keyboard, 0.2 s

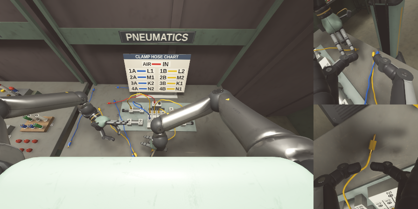R 3 743 138, -5 100 4, -91 -6 40, 15, tips 0 -18 129, 23 101 130, 0 15 130, -23 102 129. L -247 628 180, 72 42 -56, -70 37 -61, 29, tips 0 24 145, 23 -101 131, 0 -22 147, -23 -101 131. Base. Head 0 57. Camera 818, 0 84 54, 100 0 0

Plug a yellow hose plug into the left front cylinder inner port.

R> a24 f4 s1 k1 e12 j1
